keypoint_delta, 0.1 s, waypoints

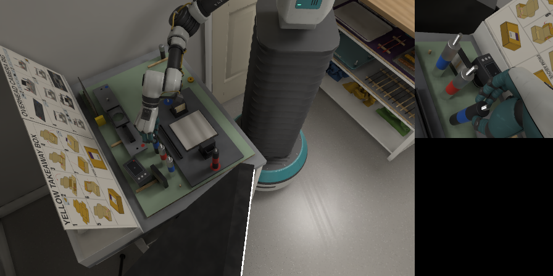R -216 1016 636, 0 100 0, -33 0 -94, 17, tips 15 29 124, 24 62 125, 6 61 125, -10 41 62, -21 40 56. Base. Camera 1948, -1 85 53, 100 1 0

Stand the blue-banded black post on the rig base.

R500499500495501485505501514t501516495i498491497m500492496r500500497l500500498 B500500500
